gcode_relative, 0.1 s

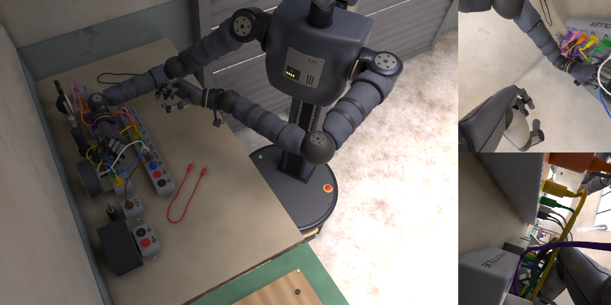R 625 -448 70, 90 23 -36, -21 97 10, 1, tips 17 34 106, 18 56 108, 7 45 63, -10 43 56, -22 42 51. L 462 -322 289, 87 -48 13, 48 88 0, 11, tips 17 -28 106, 18 -66 108, 7 -44 74, -10 -40 66, -21 -39 60. Base. Camera 1068 285 1214, -49 -29 -82, -51 86 0

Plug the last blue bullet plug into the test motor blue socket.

T1 G91 G1 X0.2 Y0.2 Z-1.5 A0.0 B0.0 C0.0 S0.3
T2 G91 G1 X0.0 Y0.0 Z0.0 A0.0 B0.0 C0.0 S11.8
